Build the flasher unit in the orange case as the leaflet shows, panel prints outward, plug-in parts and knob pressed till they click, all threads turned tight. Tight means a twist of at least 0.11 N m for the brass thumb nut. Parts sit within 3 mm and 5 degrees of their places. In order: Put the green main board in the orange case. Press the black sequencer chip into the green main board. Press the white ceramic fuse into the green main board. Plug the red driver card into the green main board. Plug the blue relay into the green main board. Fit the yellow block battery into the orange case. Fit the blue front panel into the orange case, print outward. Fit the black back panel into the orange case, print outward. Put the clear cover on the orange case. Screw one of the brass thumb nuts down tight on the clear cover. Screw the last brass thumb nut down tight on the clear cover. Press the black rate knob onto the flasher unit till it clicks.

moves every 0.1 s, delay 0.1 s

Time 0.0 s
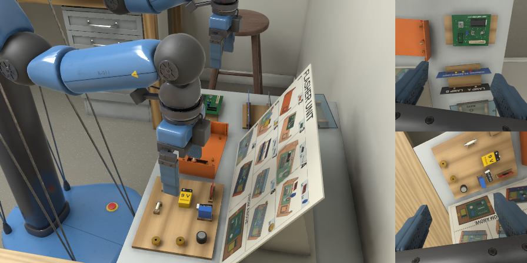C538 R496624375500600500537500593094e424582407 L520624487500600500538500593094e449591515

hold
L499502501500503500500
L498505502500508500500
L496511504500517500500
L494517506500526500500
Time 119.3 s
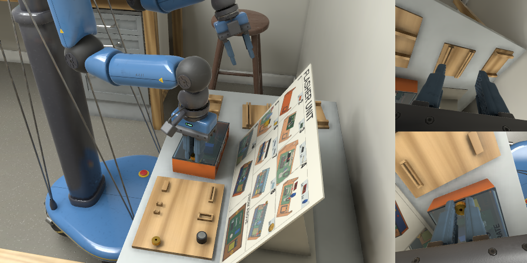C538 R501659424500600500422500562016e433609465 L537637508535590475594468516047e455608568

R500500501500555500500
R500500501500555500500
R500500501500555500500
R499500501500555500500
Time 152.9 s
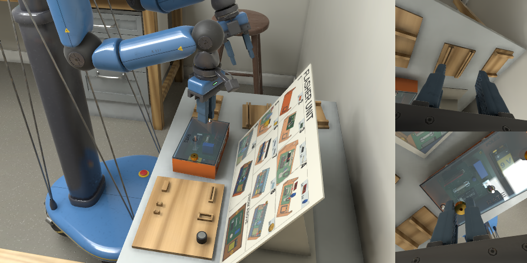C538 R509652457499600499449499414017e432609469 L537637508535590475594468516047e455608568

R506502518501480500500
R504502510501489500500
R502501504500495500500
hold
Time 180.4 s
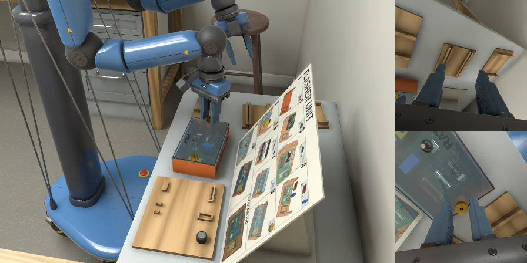C538 R511658463500600500414500552027e432609469 L537637508535590475594468516047e455608568

R500500500500445500500
R500500500500445500500
R500500500500444500500
R500500500500445500500
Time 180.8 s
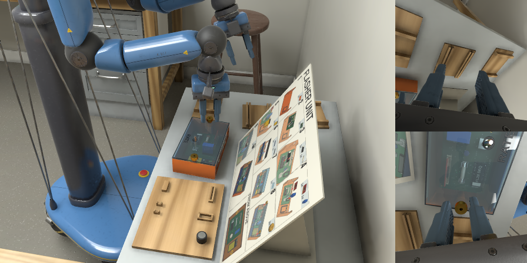C538 R511658463500600500405500470027e432609469 L537637508535590475594468516047e455608568

R500500500500447500485
R500499500500464500500
R500499501500486500500
R500500501500497500500
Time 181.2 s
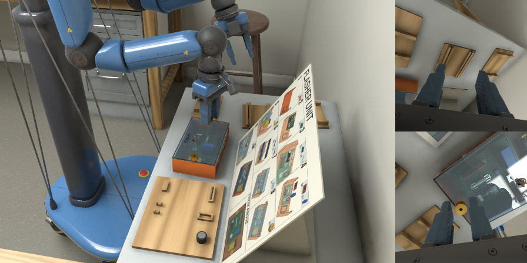C538 R511658463500600500441500419024e432609469 L537637508535590475594468516047e455608568

R500500500
hold
R500500500500502500500
R500501500500520500494
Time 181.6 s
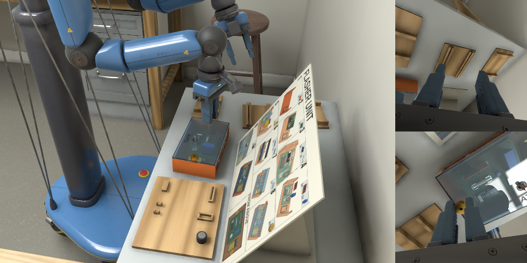C538 R511658463500600500442500419016e432609469 L537637508535590475594468516047e455608568

R500503500500543500500
R500505500500555500500
R500506500500559500500
R500506500500559500500
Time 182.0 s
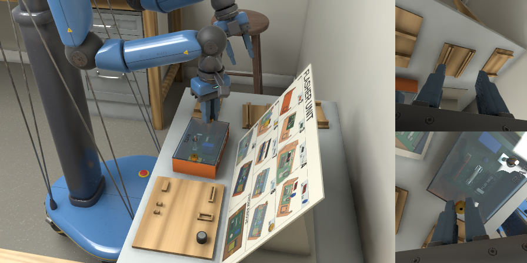C538 R511658463500600500404500470016e432609469 L537637508535590475593468516047e455608568

R500506500500558500500
R500506500500559500500
R500506500500559500500
R500506500501558500500
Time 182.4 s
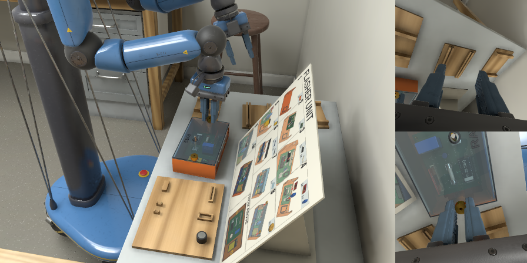C538 R511658463501600500417501556016e432609469 L537637508535590475594468516047e455608568

R500506500501558500500
R500506500500559501500
R500506500500559501500
R500506500501559500500
